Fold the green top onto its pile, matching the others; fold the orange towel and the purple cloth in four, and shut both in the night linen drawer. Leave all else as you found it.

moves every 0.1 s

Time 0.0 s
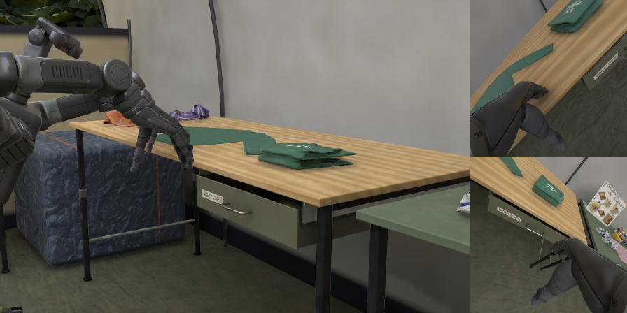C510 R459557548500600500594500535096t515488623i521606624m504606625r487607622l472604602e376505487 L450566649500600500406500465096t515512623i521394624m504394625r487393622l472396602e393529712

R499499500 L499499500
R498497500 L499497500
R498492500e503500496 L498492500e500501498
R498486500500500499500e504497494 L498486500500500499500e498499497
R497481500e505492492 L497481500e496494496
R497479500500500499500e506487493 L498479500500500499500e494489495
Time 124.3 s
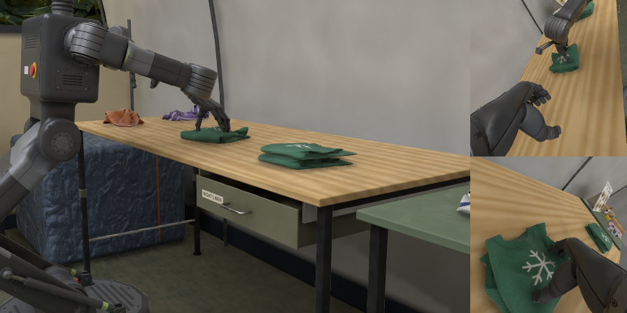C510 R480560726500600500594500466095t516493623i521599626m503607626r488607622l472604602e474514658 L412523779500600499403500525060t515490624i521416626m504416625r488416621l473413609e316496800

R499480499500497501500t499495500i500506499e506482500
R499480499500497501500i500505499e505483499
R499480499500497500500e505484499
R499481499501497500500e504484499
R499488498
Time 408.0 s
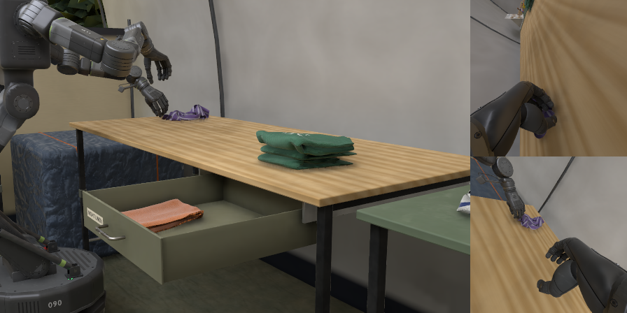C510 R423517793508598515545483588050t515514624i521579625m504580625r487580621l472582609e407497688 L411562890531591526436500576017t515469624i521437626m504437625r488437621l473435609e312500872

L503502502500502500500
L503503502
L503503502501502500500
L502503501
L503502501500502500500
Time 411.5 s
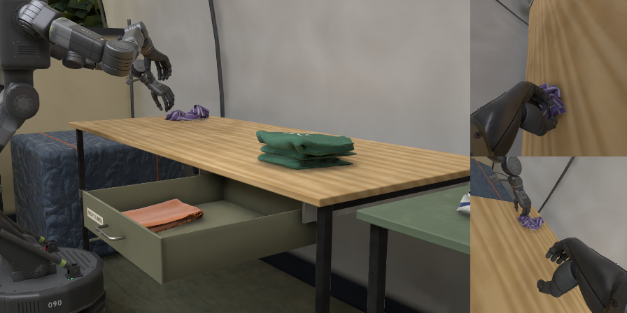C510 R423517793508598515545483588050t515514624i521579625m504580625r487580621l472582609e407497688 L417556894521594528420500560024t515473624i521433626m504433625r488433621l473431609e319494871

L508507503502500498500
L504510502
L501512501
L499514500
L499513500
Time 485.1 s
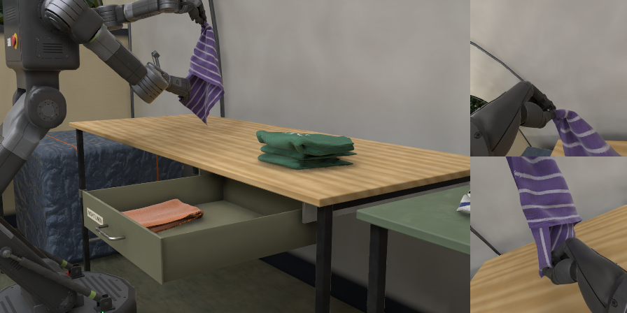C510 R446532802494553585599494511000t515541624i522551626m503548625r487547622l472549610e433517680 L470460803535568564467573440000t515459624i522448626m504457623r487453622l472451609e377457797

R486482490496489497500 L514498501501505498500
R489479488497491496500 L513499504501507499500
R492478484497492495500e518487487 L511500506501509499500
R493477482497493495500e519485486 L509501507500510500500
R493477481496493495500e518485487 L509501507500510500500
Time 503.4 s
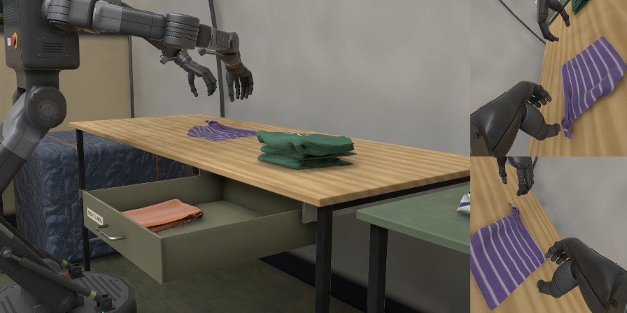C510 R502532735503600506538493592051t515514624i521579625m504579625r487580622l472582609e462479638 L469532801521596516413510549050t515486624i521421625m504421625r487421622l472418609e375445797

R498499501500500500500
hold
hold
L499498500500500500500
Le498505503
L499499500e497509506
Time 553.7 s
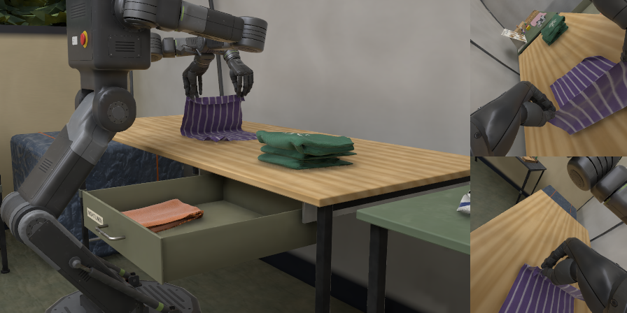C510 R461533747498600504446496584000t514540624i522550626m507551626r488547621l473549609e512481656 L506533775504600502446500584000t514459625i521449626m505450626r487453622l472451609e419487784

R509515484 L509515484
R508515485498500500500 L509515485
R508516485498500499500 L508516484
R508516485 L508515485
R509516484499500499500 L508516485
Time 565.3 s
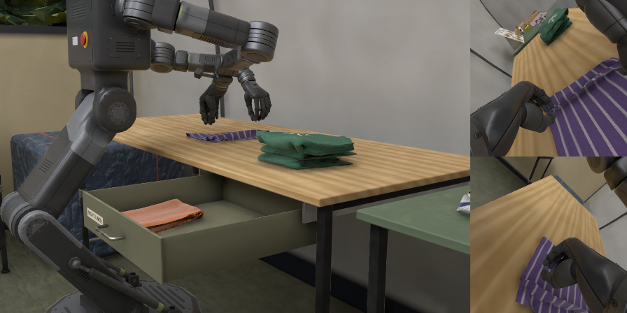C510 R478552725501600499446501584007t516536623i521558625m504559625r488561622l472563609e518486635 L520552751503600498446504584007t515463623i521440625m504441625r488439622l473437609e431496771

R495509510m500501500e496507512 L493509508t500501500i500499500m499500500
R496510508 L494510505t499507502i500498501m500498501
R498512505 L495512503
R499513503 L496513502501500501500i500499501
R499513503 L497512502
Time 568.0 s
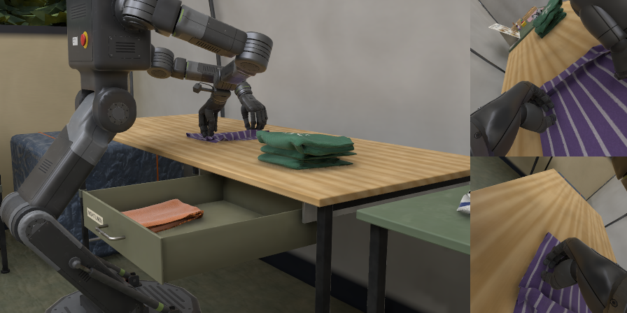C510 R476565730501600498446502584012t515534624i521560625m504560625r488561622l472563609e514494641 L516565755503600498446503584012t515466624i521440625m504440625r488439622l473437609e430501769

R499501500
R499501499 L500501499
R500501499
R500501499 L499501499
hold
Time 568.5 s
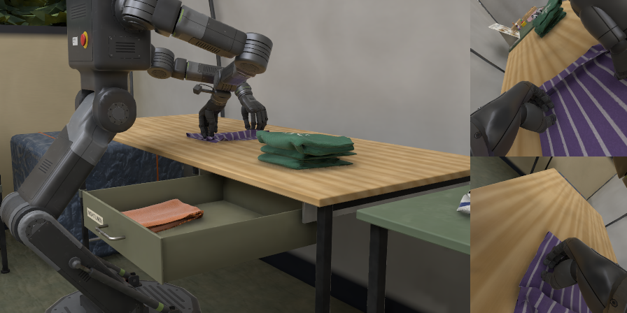C510 R477566730501600498446502584012t515534624i521560625m504560625r488561622l472563609e514494641 L517565755503600498446503584012t515466624i521440625m504440625r488439622l473437609e431502769

R499501499 L499501499
hold
L499500499
R500501499i501501500
hold
R499501499500500500500
R499501499
Rt500496500i500505500m500504500r500503500l500503500 Lt501504500i500497500m500497500r500497500l500497500
R500501498t500489500i500512500m500511500r500509500l500509500 L500500499t501511500i500491500m500491500r500492500l500491500
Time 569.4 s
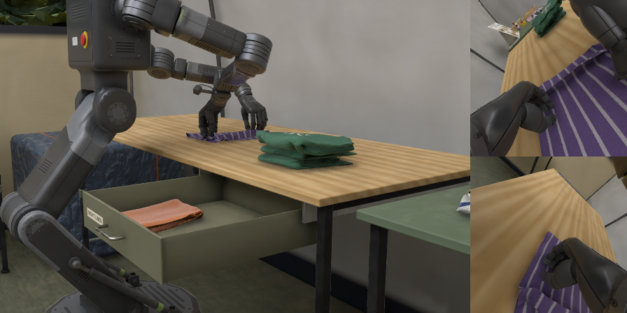C510 R476566730501600499446501584012t515533624i521560625m504561625r488562622l472564609e514495641 L516566755503600499446503584013t515467624i521439625m504439625r488438622l473437609e431502768

R501501497t500482500i500520500m500518500r500514500l500511500 L501500497t501518500i500486500m500487500r500487500l500488500
R501500496t501475500i500525500m500524500r500514500l500513500 L501500497t501525500i500480500m500484500r500486500l500484500
R501501496t501472498i499529498m500527498r500516500l500517500 L501500497t501529498i500478499m500483500r500487500l500483500
R501501496t500479498i499529496m500527497r500516500l500518498 L501501497t501531497i500482500m500483500r500485500l500484499
R501500497t500483499i499527495m500527496r500518500l500516496 L500501497t501531495i500484500m500482500r500482500l500487497
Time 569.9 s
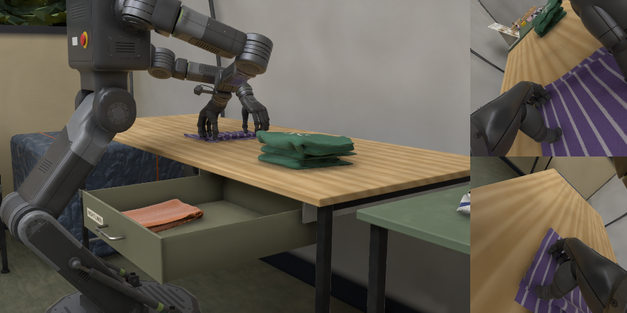C510 R477566729501600499446501584080t516501623i520597623m504595623r488585622l472588609e514495639 L517566754502600499446502584070t516500623i521414625m504416625r488417622l473411609e432502767

R501500497t500486500i500510501m501526496r500517500l500513495 L501500497t502528494i500480499m500478500r500483499l500488495
R501500497m501515499r500515500l500511495 L501500496t499507499i500483497m499476498r500486499l499489494
R501500496i501495503m500497504r500510499l500507496 L501500495t498495503i500491498m499480498r500491500l499490495
R501500496m499489505 L501499495t498493503i500499500m500488498r500493500
R501501496t500501500i501496501 L501498496i500501500m500502500
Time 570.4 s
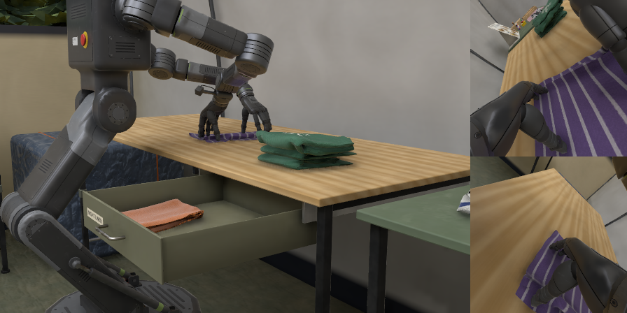C510 R478566728501600499446501584096t516487623i521607624m504613623r487607621l472602603e514495638 L518566752503600498446503584096t515516622i521393624m504385624r488395622l472398603e432502767

R501502496i501497501m500492502 L501499497t500496502m500508502
R501502495m500492502 L501501497t500497501m500508502
R502501495m500492502 L502501497t500497501
R502501495m500492502 L501501497m500503500
R502502495m500492502 L501501497t499496501m500502500
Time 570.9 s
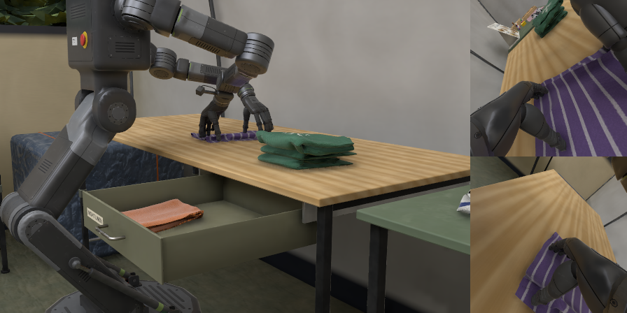C510 R479566726501600500446500584096t516488623i522605625m504608625r487607621l472602604e515495636 L519566751503600499446503584096t515514623i521395624m504393625r488394622l472397603e433502766

R502502495i499501500 L501501496
R502502495m500493502 L501500496
R502502496 L501500496t500496501
R502502496 L501501497
R502502495 L501501497
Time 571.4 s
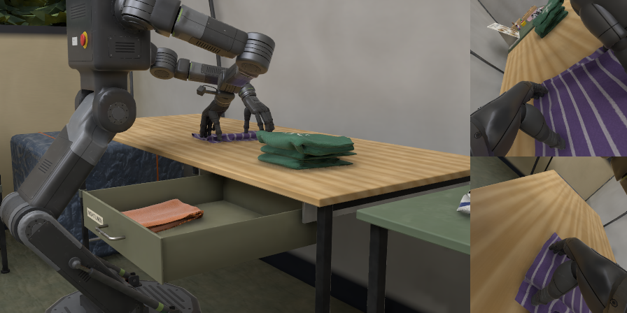C510 R480566725501600500446500584096t516488623i521606624m504606626r487607621l472602604e515494635 L520566749502600499446502584096t515512623i521395624m504394625r488394622l472397603e434502765

R502502495 L501500496
R502502495 L501500496
R502501495m500496501 L501500496m500499501
R502501495 L501500497
R501502495 L501500497
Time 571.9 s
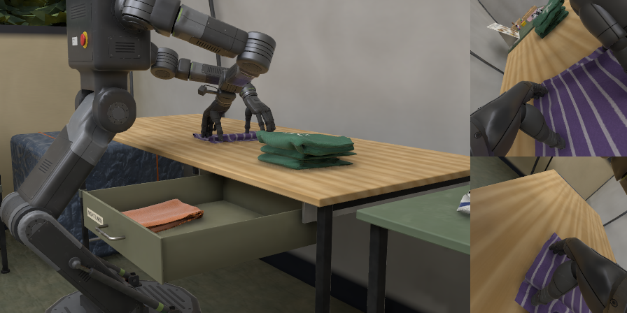C510 R481566724501600500446500584096t516488623i521606624m504605626r487607621l472602603e516494633 L521566748502600499446502584096t515511623i521395624m504394626r488394622l472397603e435502764

R501501495m500497500 L501501497
R501501495 L501501496t501498500
R502501496m501498500 L501500496
R502502496 L501500496t501497500
R502501496m501499500 L501500497m500500499
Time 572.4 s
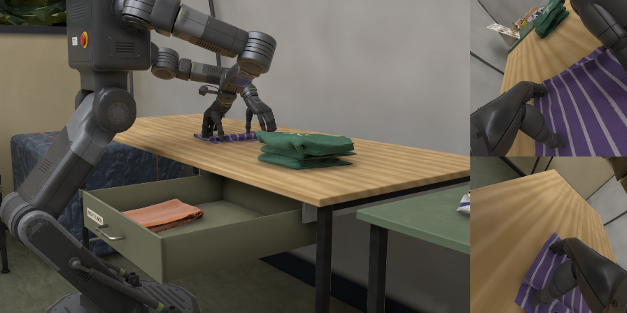C510 R482566722501600500446501584096t516488623i521606624m504605625r487607621l472602603e516494632 L522566746503600498446503584096t516510623i521395624m504393626r488394622l472397603e436502763

R501501495 L501500497
R501501496 L501500497
R501501496 L501500497
R501501497m500498501 L501500498
hold
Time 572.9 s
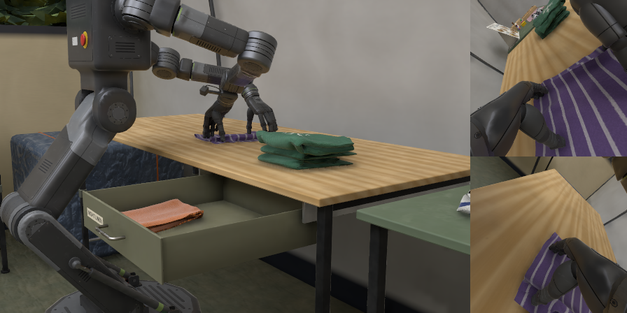C510 R483566720501600500446501584096t516488623i521606624m505606625r487607621l472603603e516494630 L523566745502600499446502584096t516510623i521395624m504393625r488394622l472397603e437502762

hold
Rm499498501 L499500499t499498500
hold
Lt499498501m500500501
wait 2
Lt499499500m501501500
R500498499 L499497500
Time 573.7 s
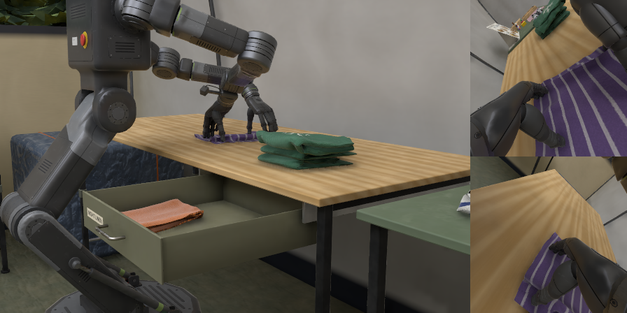C510 R483566720501600500446501584096t516488623i521606624m504606625r487607621l472603603e516494630 L523566745503600499446502584096t516509623i521395624m504393626r488394622l472397603e437502762

R500490499 L498488500500500499500
R500482499 L498480500
R499478499499501500500m500501499 L498476501500500498500t500503500m499500500
R499478499 L498477501500500498500t500504500
R497478500 L498478501
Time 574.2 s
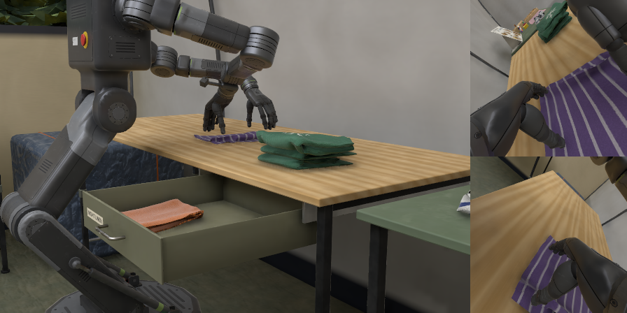C510 R483558720501600498447502585096t516488623i521606624m504605625r487607621l472603603e518490629 L522558745505600499446504584096t515511623i521395624m504394625r488394622l472397603e434500767

R496479500m500501500 L498479501
R495479500 L497479502499500500500
R495479501 L497479502
R495479501501500500500e503488501 L497479502499500499500
R496483500 L497483502
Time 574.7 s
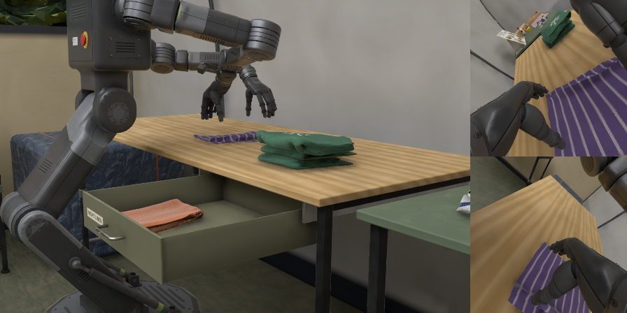C510 R481549720501600498447502585096t516488623i521606624m504606625r487607621l472603603e519484629 L522548746505600498446504584096t515512623i521395624m504394625r488394622l472397603e432496771

R498491500 L498490501
hold
R499499500
R499499499
hold
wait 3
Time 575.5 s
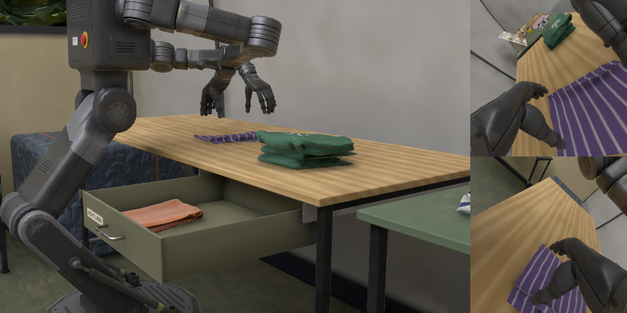C510 R480545720501600499447501585096t516488623i521606624m504606625r487607621l472603603e519483629 L521545747506600498446505584096t515512623i521395624m504394625r488394622l472397603e431496772

hold
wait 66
R505499496500506501500t499510502i500497501m500496500r500495500l500497502 L493499507499495501500t500492502i500509502m500504500r500504500l500503502
R512498492500512502500t499515501i500491501m500490500r500490500l500492504 L487498515498489502500t500486502i500514502m500509500r500509500l500508504e482499515
R515498489501515502500t500516501i500487501m500488500r500487500l500490505 L483498520498486502500t500485501i500515501m500512500r500512500l500509505
R514498489501515502500t500512500i500488500m500488500r500487500l500489504 L483498519498487502500t500490500i500511500m500512500r500512500l500508504
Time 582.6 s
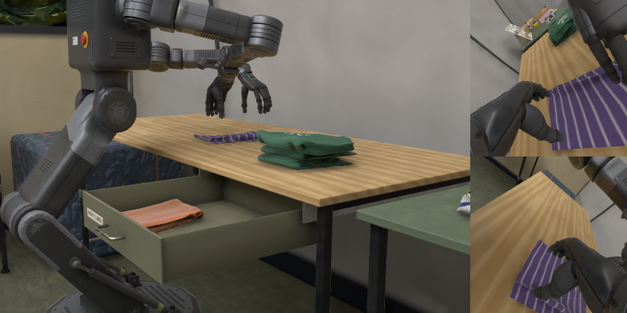C510 R485545718498600499458500591079t515502624i521596626m504597625r487597621l472595607e520483624 L517545752504600496436506577078t515499625i521408626m504403625r488403622l472404607e425496776

R515499489500515502500t500512500i500489500m500488500r500487500l500488502 L483500520498487503500t500492499i500510499m500512500r500512500l500510503
R516499489500515502500t500507500i500489500m500488500r500487500l500493501 L484499520498487503500t500490500i500510500m500512500r500512500l500512501
R515499489500515502500t500506500i500489500m500488500r500494500l500496500 L484499520498487502500t500490500i500505500m500511500r500511500l500506500
R515499489500515502500t500506500i500499500m501500500r500497500l500499500 L484499519499487502500t500496500i500504500m500505500r500505500l500504500
R515498490500516502500t501521496i500494499m500498499r500498500l500498500 L483499519499486503500t500498500m500504500r500503500l500502500
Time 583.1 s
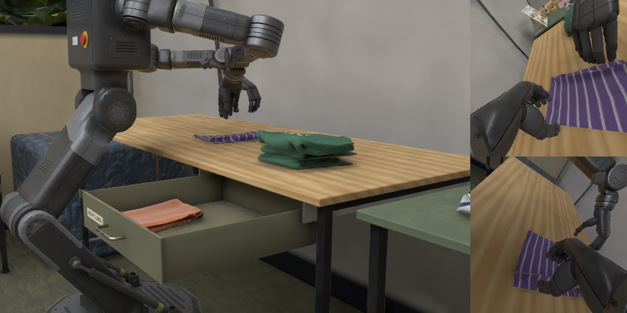C510 R492545713495600500482499598052t515514624i521580626m504580625r488582621l472583609e519484614 L510545761502600494421505561051t515486625i521420625m504420625r488419622l473417609e413496783

R514499491500515502500t500501500i500498500m500497500r500497500l500497500 L484499517498487503500t500499500i500502500m500501500
R513501496501516502500t501508499i500491499m500493500l500498500 L487500509498487502500t501490498i500506499m500504499
R512503503501516502500t499490501i501500500m500498500 L489503499498487501500t500499500i500501500m500501500r500501500
R510504506500516502500t500493501 L491504493498488501500t500501500i500499500e486499506
R510504507500516501500m500501500 L491504493498488501500
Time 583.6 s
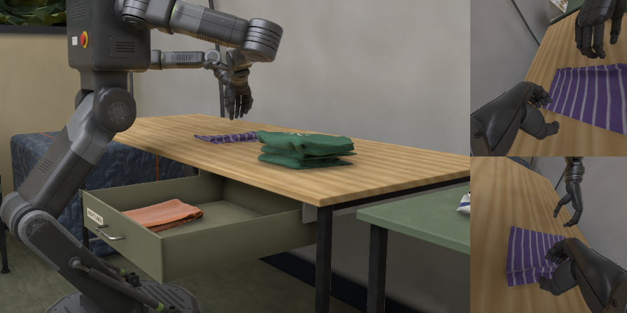C510 R499546712491600503510498599041t515521624i521575625m504577625r488579621l472581609e518487610 L503546766500600490409504541043t515482624i521424625m504423625r488421622l473419609e404496787

R510504507501517501500e498508506 L491503493499488501500
R510504507501517501500t500499500 L490504492499487501500i500499500
R510504507501516502500 L491504493498487501500
R510504507501516502500 L491504493498487501500
R511504507500516502500 L491503493498488501500
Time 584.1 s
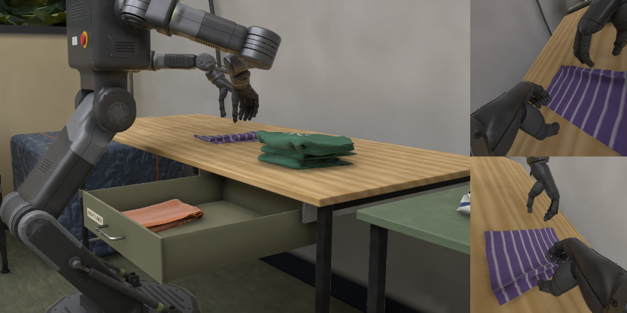C510 R504548716489599507539498592047t515516624i522577625m504578625r488579621l472581609e517492613 L499548762500599487402503519047t515484624i521422625m504422625r488421622l473419609e398497789

R510504508500516501500 L491504492498488501500
R507507510501515501500 L494507489498489501500
R504509514501513501500 L497509486499490500500
R503511516501512501500 L499511483499490500500
R502510516501511500500 L500510484499491500500
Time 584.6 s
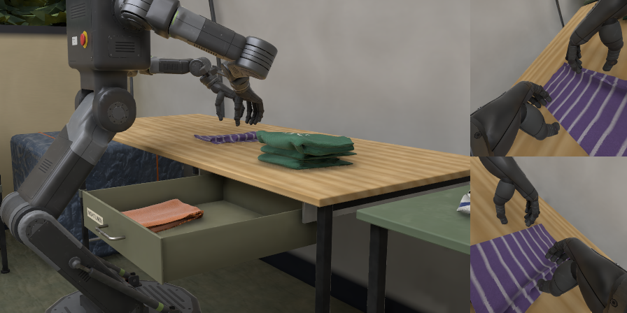C510 R509553723488599511563499577047t515516624i522577625m504578625r488579621l472581609e514498620 L496553756502599485400502497047t515484624i521422625m504422625r488421622l473419609e396501787

R501506510500507500500 L499506489500494500500
R500501503500503500500
R500499499 L499499499
R499499499
hold
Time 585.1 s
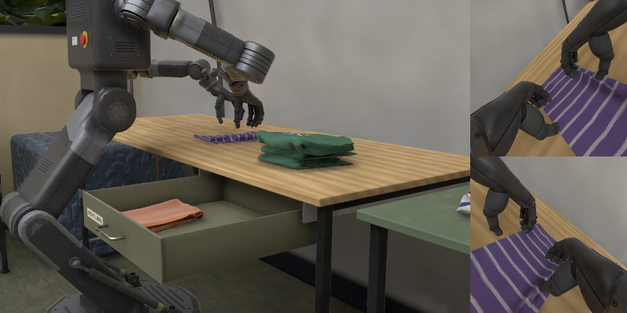C510 R509555725489599512568499573047t515516624i522577625m504578625r488579621l472581609e513501624 L496555753503599485400502492047t515484624i521422625m504422625r488421622l473419609e396503786

R500502500 L500502499
R500507499 L500508499
R500512499500499499500 L500513498
R500513499e499503500 L500513498
R501513499 L500513498
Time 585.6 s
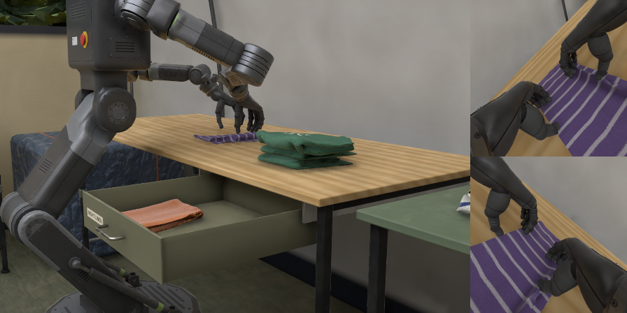C510 R509560725490599512568498574047t515516624i522577625m504578625r488579621l472581609e513502624 L496560753503599485400502492047t515484624i521422625m504422625r488421622l473419609e396505785

R501512499500499500500 L500513499500500500500
R500510499 L500510499
R500505499
hold
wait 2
R499500499 L499501499
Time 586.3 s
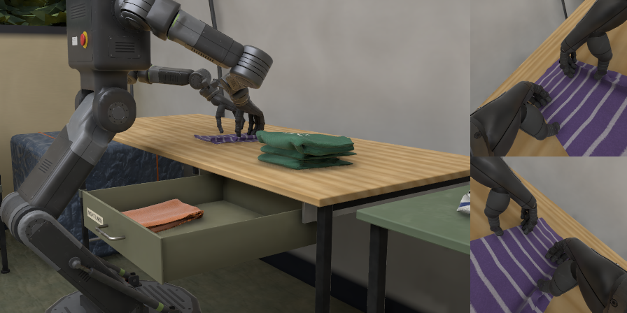C510 R510564725490599512567498574047t515516624i522577625m504578625r488579621l472581609e512504624 L496564753503599484400502492047t515484624i521422625m504422625r488421622l473419609e396507784

R499502499 L500503499
R499503500 L500503498
R499503500 L500503498
R499503500 L499503498
R499504500 L499503499
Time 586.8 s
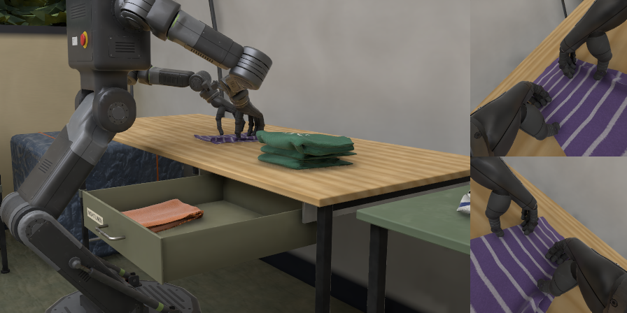C510 R509565725490599512567498574047t515516624i522577625m504578625r488579621l472581609e511505624 L496565752503599484400502492046t515484624i521422625m504423625r488421622l473419609e396508783

R499504500 L499503499
R499504499 L499504499
R499504499m500501501
Lm500499500
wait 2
Rt500501500 Lm500499501
R499503499
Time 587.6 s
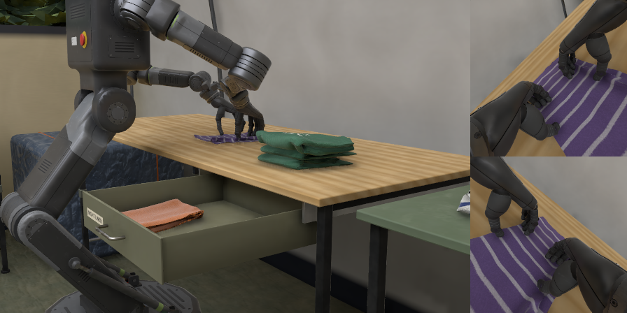C510 R510566726490599512567498574047t515515624i522577625m504577625r488579621l472580609e511505624 L496566752503599485400502492047t515484624i521422625m504423625r488421622l473419609e397508783

Rm500502501
Rl500499499
Rm500502502 Lm500498501
hold
Rl500501501
Rt500505500i499495500m500496500r500495500l500492501 Lt501495500i500504500m500504500r500505500l500505500
Rm500495500l500494500 Lt500495500
R498504499t500505500i500495500r500495500 Li500504500m500504500r500505500l500505500
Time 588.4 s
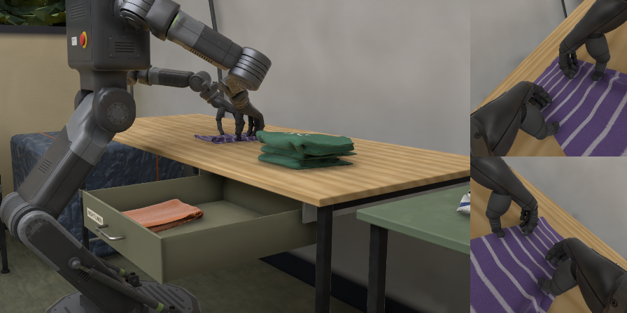C510 R510566726490599512567497574041t515518624i521574625m504575625r488575621l472574609e511505624 L496566752504599485400502492042t515482624i521425625m504425625r488425622l473423609e397508783

Rt500504500i500496500m500495500r500495500l500495500 Lt500496500i500504500m500504500r500505500l500505500
Rt500504500i500496500m500496500r500495500l500494500 Lt500496500i500504500m500504500r500505500l500505500
Rt500505500i500496500m500496500r500495500 Lt500496500i500504500m500504500r500505500l500505500
Rt500505500i500496500m500496500r500495500l500495500 Lt500495500i500504500m500504500r500506500l500505500
Rt500505500i500496500m500496501r500496500l500495500 Li500504500m500504500r500506500l500505500
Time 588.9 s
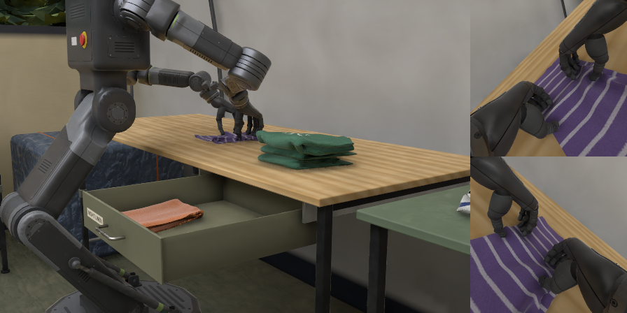C510 R509566726490599512567498574031t515522625i521567625m504569625r488568621l472567609e511505624 L496566752503599484400502492034t515480624i521431625m504431625r488433622l473431609e397508783

Rt500506500i500496500m500496501r500495500l500495500 Lt500495500i500504500m500504501r500506500l500505500
Rt500506499i500496500m500496500r500495500l500495500 Lt500495500i500504500m500504501r500506500l500505500
Rt500506500i500496500m500495500r500495500l500495500 Lt500495500i500504500m500504500r500506500l500505500
Rt500505500i500496500r500495500l500495500 Lt500495500i500504500m500505500r500506500l500505500
Rt500504500i500495500m500496500r500495500l500495500 Lt500494500i500504500m500505500r500506500l500505500
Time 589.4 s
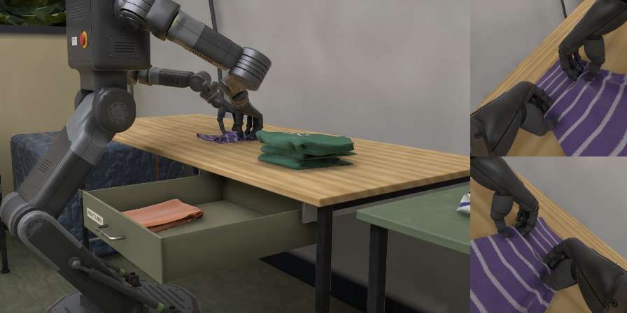C510 R509566726490599512567497574016t516531625i521560625m504563625r488560622l472558609e511505624 L497566752504599484400503492021t515473625i521438625m504437625r488442622l473440609e397508783

Rt499505500i500495500m500496501r500495500l500495500 Lt500494500i500504500m500505500r500506499l500505500
R500505498t499505500i500495500m500496501r500495500l500495500 Lt500494500i500505500m500505500r500506499l500505500
Rt500506500i500495500m500496500r500495500l501495500 Lt500494500i500505500m500505500r500506500l500505500
R499505497t500507500i500494500m500501500r500495500l501495500 L498505501t500494500i500505500r500505500l500505500
Rt500507499i500494499r500494500 Lt499494500i500505500m500505500r500504500l500505500
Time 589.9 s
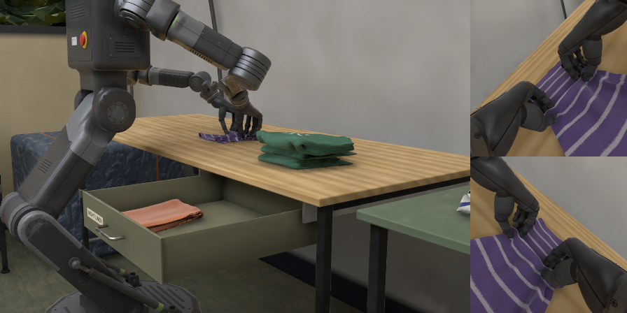C510 R509565726490599513567497574007t515536625i521554626m505560625r488553622l473550609e511505625 L497566752504599484400503492007t516465625i521445626m504443625r488451622l472448609e397508783

R500504497t500508499i500493498r500494500 Lt499493500i500506500l500504500
Rt500509499i500493498r500500499 Lt499493499i500506499m499500500
R500505497t500511496i499494498m500498499r500499499l500503500 Lt499491499i500507498
Rt502528488i498485494m500493498r501496498 Lt500489496i499507497m500502499
Rt505541477i497476489m500488496r501495498l500502500 Lt502473488i498516493m501507497
